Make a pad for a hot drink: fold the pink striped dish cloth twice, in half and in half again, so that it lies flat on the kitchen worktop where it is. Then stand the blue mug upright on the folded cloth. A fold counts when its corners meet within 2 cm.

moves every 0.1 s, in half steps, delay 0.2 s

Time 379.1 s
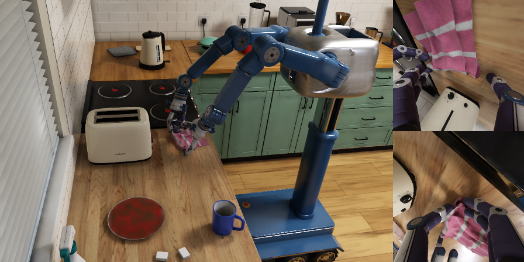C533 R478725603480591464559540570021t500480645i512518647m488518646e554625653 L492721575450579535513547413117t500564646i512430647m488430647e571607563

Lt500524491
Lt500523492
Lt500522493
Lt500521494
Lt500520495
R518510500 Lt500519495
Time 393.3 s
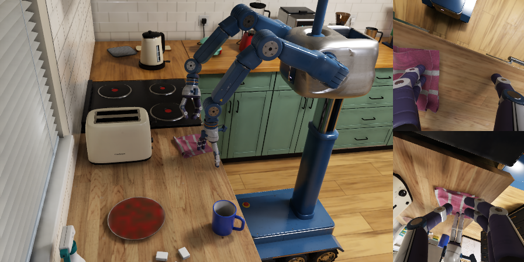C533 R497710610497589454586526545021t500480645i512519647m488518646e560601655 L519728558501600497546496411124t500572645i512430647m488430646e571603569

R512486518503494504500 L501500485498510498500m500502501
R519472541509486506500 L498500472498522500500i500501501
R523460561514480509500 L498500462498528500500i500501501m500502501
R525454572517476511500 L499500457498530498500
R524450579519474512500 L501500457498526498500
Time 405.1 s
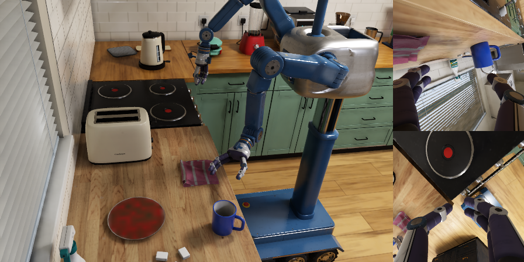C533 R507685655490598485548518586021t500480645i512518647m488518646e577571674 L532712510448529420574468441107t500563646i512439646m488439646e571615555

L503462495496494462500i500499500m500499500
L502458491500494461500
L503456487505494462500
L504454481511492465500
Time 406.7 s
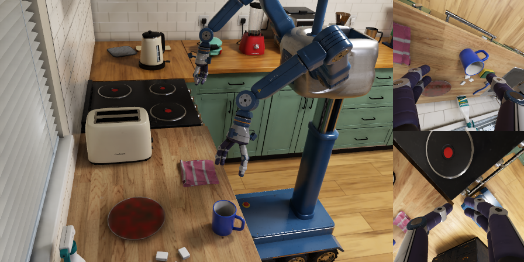C533 R507685655490598485548518586021t500480645i512518647m488518646e577571674 L533688487478590463549478416105t500562646i512439647m488439647e617588520

L513496434513530495500
L511502443502532487500
L509506453496534482500
L508506458494534481500
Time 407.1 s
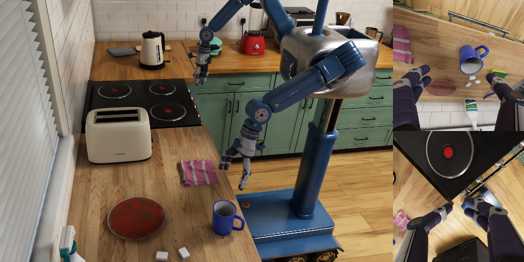C533 R507685655490598485548518586021t500480645i512518647m488518646e577571674 L533688474474594480532489406105t500562646i512439647m488439647e621596513

L506510460494532481500
L507522464494526483500
L506534470498520488500
L506544478498512492500
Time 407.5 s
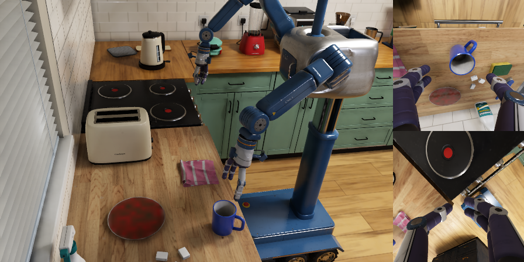C533 R507685655490598485548518586021t500480645i512518647m488518646e578571674 L532691465482597482508483402105t500562646i512439647m488439647e611600515

L506542489
L507526496
hold
hold
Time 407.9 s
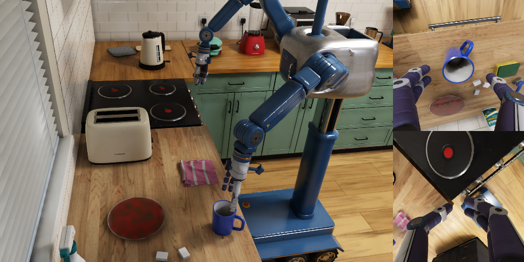C533 R507685655490598485548518586021t500480645i512518647m488518646e578571674 L530700462484597483502483401105t500562646i512439647m488439647e604607516

hold
hold
hold
L510516500498498500500
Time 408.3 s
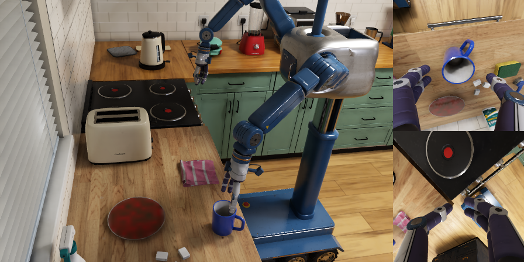C533 R507685655490598485548518586021t500480645i512518647m488518646e578571674 L530700462484597483502483402105t500562646i512439647m488439647e604607516

L508536498
L505550495
L505548493
L505544493
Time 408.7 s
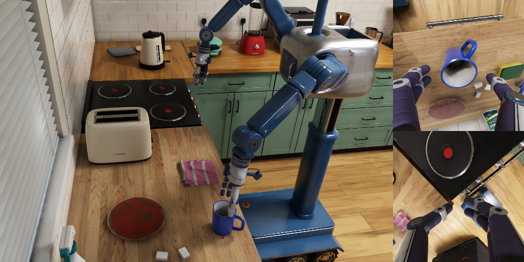C533 R507685655490598485548518586021t500480645i512518647m488518646e577571674 L529705462484597482502482402105t500562646i512439647m488439647e602609516

L505534495
L510518498
hold
hold
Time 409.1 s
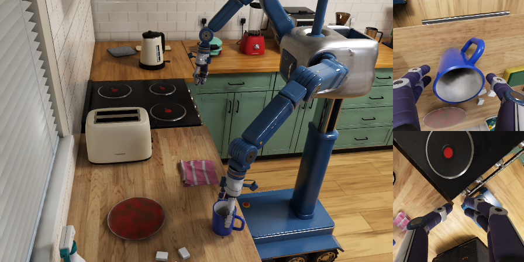C533 R507685655490598485548518586021t500480645i512518647m488518646e578571674 L527715460484597482502483402105t500562646i512439647m488439647e596619518

hold
Lt500494500i500506500m500506500
Lt500488500i500512500m500512500
Li500512500m500512500
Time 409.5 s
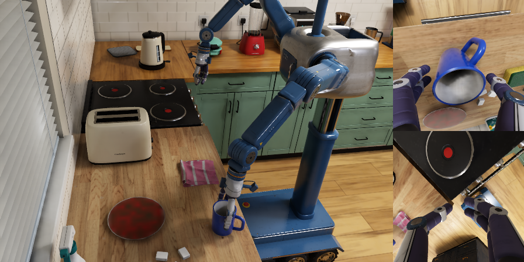C533 R507685655490598485548518586021t500480645i512518647m488518646e578571674 L527715460483597482502482402104t500561646i512440647m488440647e596619518

Lt500492500i500512500m500512500
Lt500495500i500512500m500512500
Lt500496500i500511500m500511500
Lt500495500i500498500m500505500
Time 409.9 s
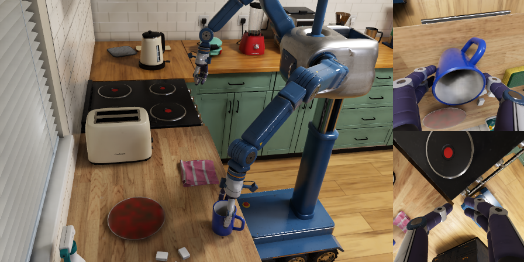C533 R507685655490598485548518586021t500480645i512518647m488518646e578571674 L527715460484597482502483402081t500550646i512452647m488453647e596619518

Lt500499500i500503500
Lt500488500i500511499m500510499
Lt500477498i500521498m500520498
Lt500473497i500522497m500522497
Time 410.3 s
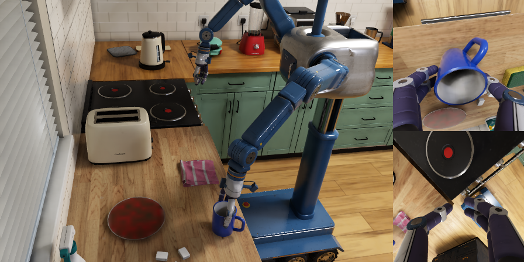C533 R507685655490598485548518586021t500480645i512518647m488518646e578571674 L527715460484597483502483402077t500550646i512455647m488457647e596619518

Lt500472496i500525496m500525496
Li500526496m500526495
hold
hold
hold
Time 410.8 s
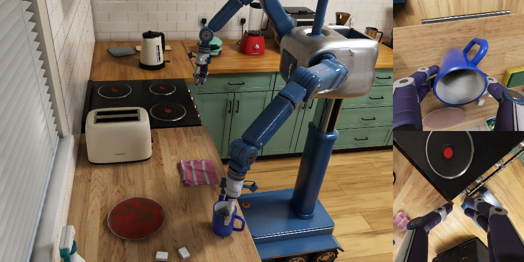C533 R507685655490598485548518586021t500480645i512518647m488518646e578571674 L527715460483597483502483402071t500546645i512457647m488458647e596619518

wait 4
L515472503
L513446505
L509422516
L507414535498498500500
L501432563
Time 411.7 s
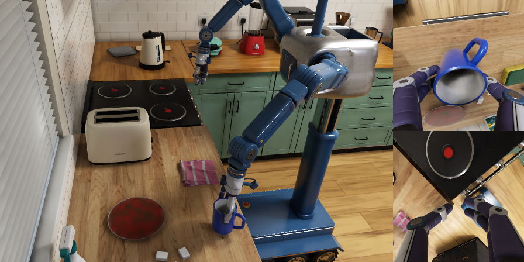C533 R507685655490598485548518586021t500480645i512518647m488518646e578571674 L527711460484597483502483402071t500546645i512457647m488458647e597615517

L493462585
L489488594
L485494597
L488498599
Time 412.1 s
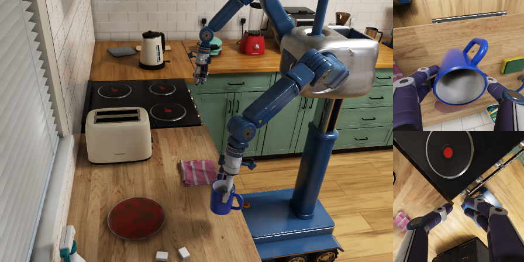C533 R507685655490598485548518586021t500480645i512518647m488518646e578571674 L525699472483597482502482402071t500546645i512457647m488458647e601603520

L487496597
L487494597
L485494597500500500500
L483496597
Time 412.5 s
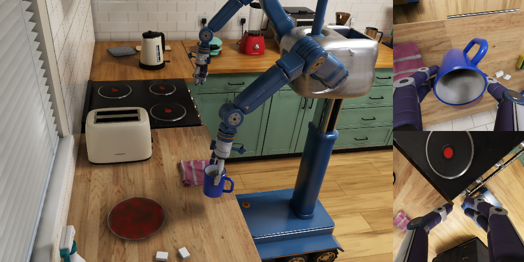C533 R507685655490598485548518586021t500480645i512518647m488518646e578571674 L519699492483597481503482402071t500546645i512457647m488458647e597596528

L483498597
L482496600
L482500600
L484516591500500502500
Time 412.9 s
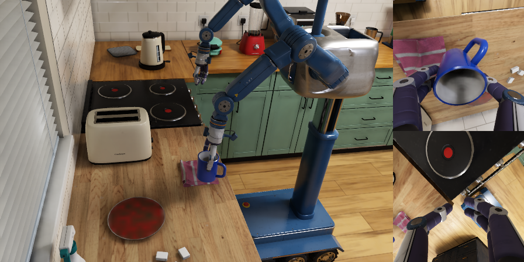C533 R507685655490598485548518586021t500480645i512518647m488518646e578571674 L513699515484597481502481402071t500546645i512457647m488458647e588590545

L487534576
L495546544
L501548516
L506530499
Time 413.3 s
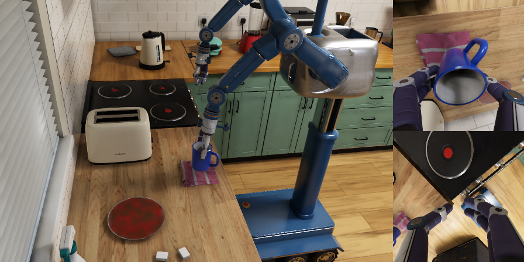C533 R507685655490598485548518586021t500480645i512518647m488518646e578571674 L508704532483597481503481402071t500546645i512457647m488458647e581592557

hold
hold
hold
L506494499
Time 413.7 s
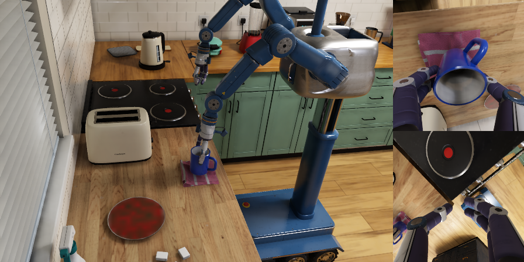C533 R507685655490598485548518586021t500480645i512518647m488518646e578571674 L508711533483597482502482402071t500546645i512457647m488458647e579594557

hold
L505500497500500500500
L505502497502500498500
L505502495504500497500
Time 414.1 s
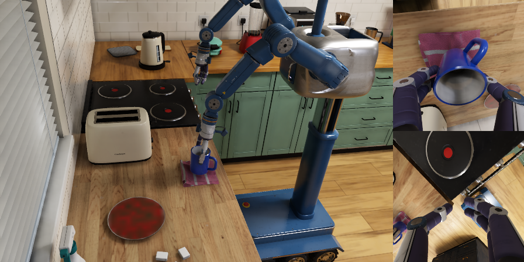C533 R507685655490598485548518586021t500480645i512518647m488518646e578571674 L508710533483597482502482402071t500546645i512457647m488458647e579594556

L505502495505500497500
L505506497
L505506497
L506506499
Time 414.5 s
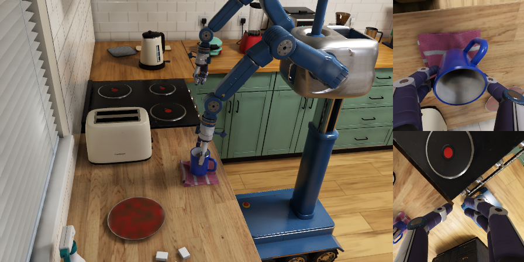C533 R507685655490598485548518586021t500480645i512518647m488518646e578571674 L508712532485598485502485401071t500546645i512457647m488458647e578597555

L506504499
L506504501
L506504499
L506504499
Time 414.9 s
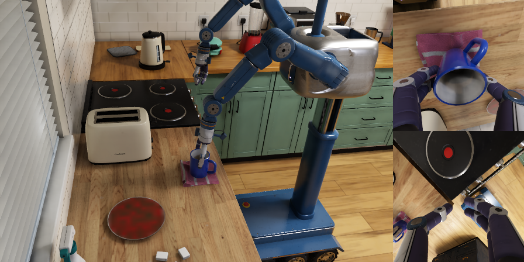C533 R507685655490598485548518586021t500480645i512518647m488518646e578571674 L508714532485598485502486401071t500546645i512457647m488458647e578598554

L508506498
R504500501 L506496501
L506494499
hold
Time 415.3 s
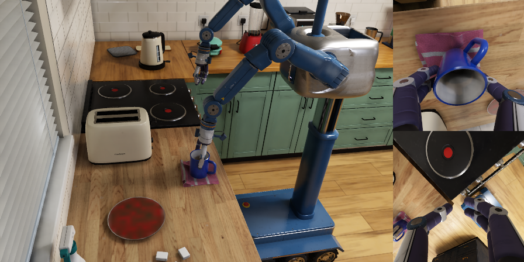C533 R507685655490598485548518586021t500480645i512518647m488518646e577571674 L508715532485598485502485401071t500546645i512457647m488458647e577598554

hold
R506496499
hold
L506498499t500487500i500513499m500513499
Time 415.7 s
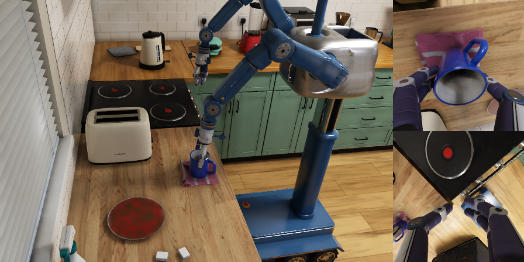C533 R507685655490598485548518586021t500480645i512518647m488518646e577571675 L508714532485598486502486401071t500546645i512457647m488458647e578598554

Lt500501500i500500501m500501500
L506498499t500502500i500498500m500498500
Lt500504500i500496500m500496500
Lt500509500i500490499m500489500
Lt500516500i500483499m500481499
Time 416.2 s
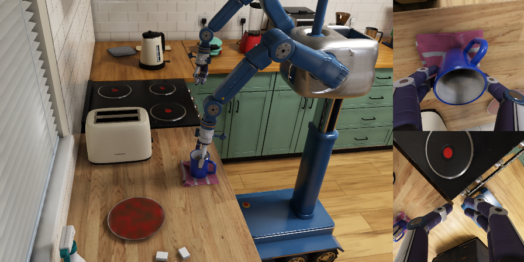C533 R507685655490598485548518586021t500480645i512518647m488518646e577571674 L508714532485598485502486401076t500548645i512455647m488456647e578598554

Lt500517499i500486499m500485499
Lt500508500i500492500m500492500
Lt500501500i500498500m500498500
Lt500497501
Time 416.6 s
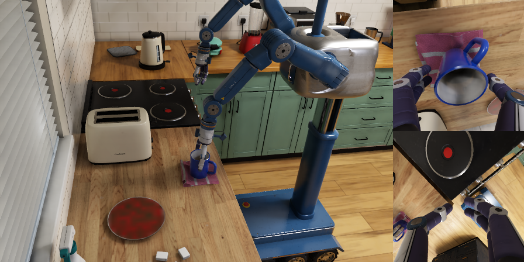C533 R507685655490598485548518586021t500480645i512518647m488518646e577571674 L508715532485598485502485401109t500565645i512439647m488439646e577598554

hold
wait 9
L508484500
L511462504
L516436509
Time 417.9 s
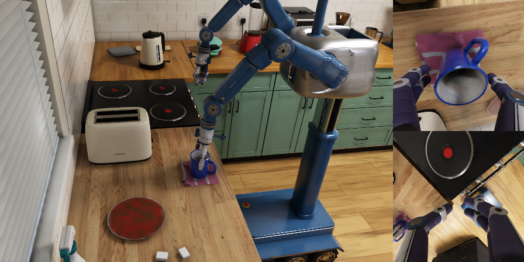C533 R507685655490598485548518586021t500480645i512518647m488518646e577571674 L508714532485598485502485401106t500562646i512439647m488439647e577598554

L523416512
L532406518
L546410523
L559418527
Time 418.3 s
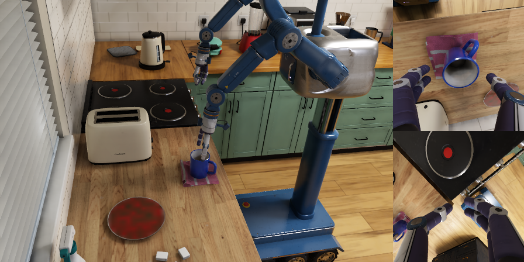C533 R507685655490598485548518586021t500480645i512518647m488518646e577571674 L510701534484598485501485401106t500562646i512439647m488439647e583589556

L567424527
L562436526
L551448522
L535466513
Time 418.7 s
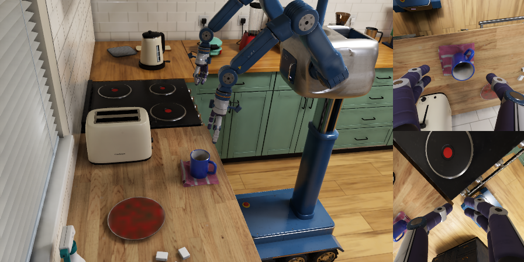C533 R507685655490598485548518586021t500480645i512518647m488518646e577571674 L521684540484598485502485401106t500562646i512439647m488439647e595575559

L517484505
L506496499
hold
hold
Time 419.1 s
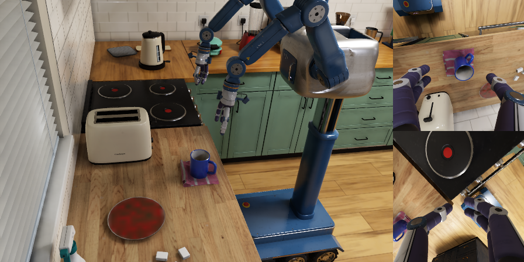C533 R507685655490598485548518586021t500480645i512518647m488518646e577571674 L527679543485598485502485401106t500562646i512439647m488439647e603568562

hold
hold
hold
hold
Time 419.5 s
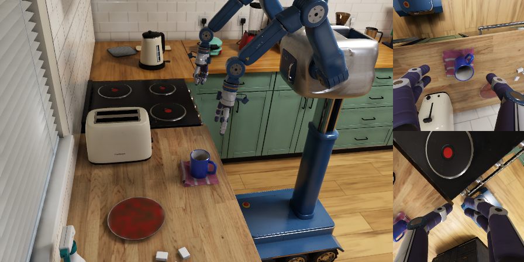C533 R507685655490598485548518586021t500480645i512518647m488518646e577571674 L527679543485598485502485401106t500562646i512439647m488439647e603568562

hold
hold
hold
hold
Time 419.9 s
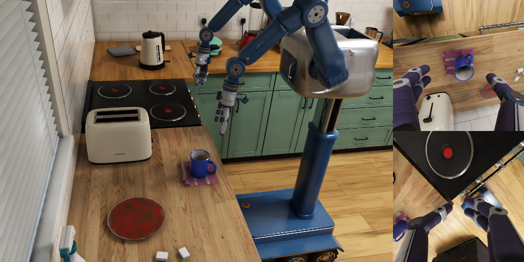C533 R507685655490598485548518586021t500480645i512518647m488518646e577571674 L527679543485598485502485401106t500562646i512439647m488439647e603568562

hold
hold
hold
hold
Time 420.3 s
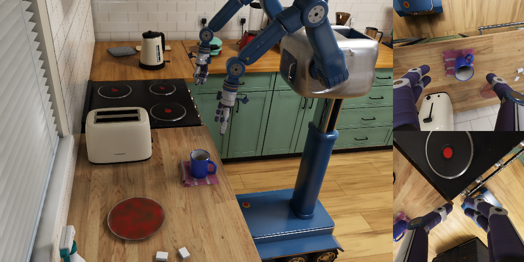C533 R507685655490598485548518586021t500480645i512518647m488518646e577571674 L527679543485598485502485401106t500562646i512439647m488439647e603568562

hold
hold
hold
hold
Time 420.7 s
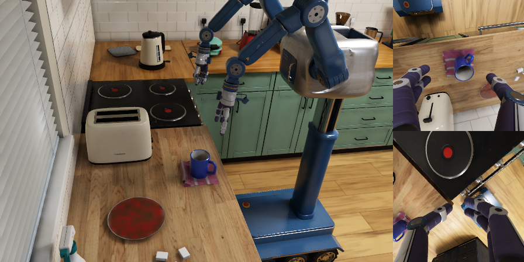C533 R507685655490598485548518586021t500480645i512518647m488518646e577571674 L527679543485598485502485401106t500562646i512439647m488439647e603568562

done
